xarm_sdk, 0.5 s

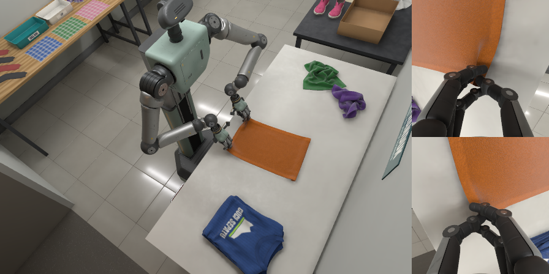R 362 -114 848, 39 2 -92, 92 -1 39, 0, tips 0 2 140, 23 -10 141, 0 11 148, -23 -11 141. L 351 123 843, 44 -4 -90, -90 -2 -44, 0, tips 0 0 142, 23 3 142, 0 -17 151, -23 10 140. Base. Camera 873 -750 2266, -39 37 -84, 82 56 -14
right.set_servo_cartesian([362.4, -114.5, 848.2, 157.3, -1.2, 89.7])
right.set_gripper_position(0)
right.move_thumb(0.0, 1.6, 140.2)
right.move_index(23.0, -10.0, 140.7)
right.move_middle(0.0, 11.1, 148.4)
right.move_ring(-23.0, -11.3, 140.6)
left.set_servo_cartesian([351.0, 122.5, 842.6, -153.9, -2.8, -90.2])
left.set_gripper_position(0)
left.move_thumb(0.0, -0.1, 141.7)
left.move_index(23.0, 3.4, 141.6)
left.move_middle(0.0, -16.8, 150.6)
left.move_ring(-23.0, 9.7, 140.5)
base.move(0.0, 0.0, 0.0)

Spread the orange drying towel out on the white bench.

right.set_servo_cartesian([361.4, -114.6, 843.6, 157.3, -1.2, 89.7])
right.set_gripper_position(113)
right.move_thumb(0.0, -25.4, 144.2)
right.move_index(23.0, 26.3, 146.9)
right.move_middle(0.0, 22.1, 146.4)
right.move_ring(-23.0, 21.1, 146.8)
left.set_servo_cartesian([351.1, 123.4, 837.7, -153.9, -2.8, -90.2])
left.set_gripper_position(109)
left.move_thumb(0.0, 22.0, 144.7)
left.move_index(23.0, -21.8, 146.7)
left.move_middle(0.0, -26.8, 146.6)
left.move_ring(-23.0, -20.7, 146.7)
base.move(0.2, 0.0, 0.0)
